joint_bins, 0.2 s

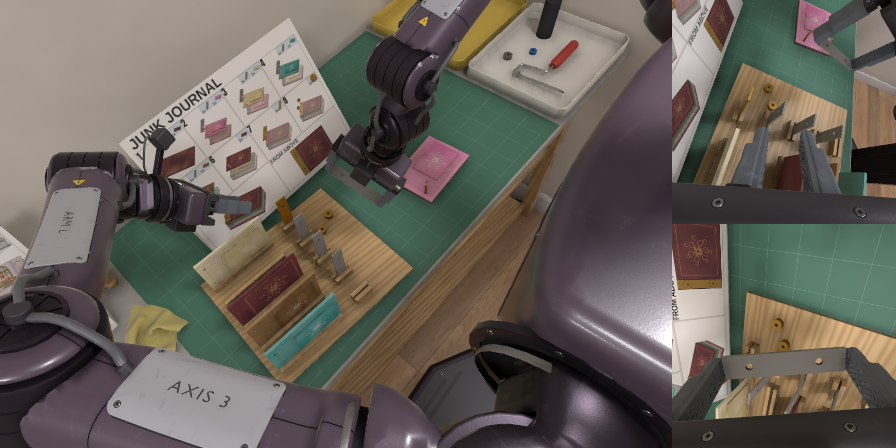R joints 102 32 -124 117 -51 -25 -110, 468 -98 160, 40 9 -91, -91 -12 -40, 104. L joints 97 27 -123 65 -40 56 -114, 575 81 220, -23 -64 -73, -94 -3 33, 26. Torso joints 823. Base. Camera 119 250 831, 41 -33 -85, -77 -63 -13

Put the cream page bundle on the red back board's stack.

129 148 122 122 124 157 113 209 130 124 122 128 138 118 112 61 128 128 128 128
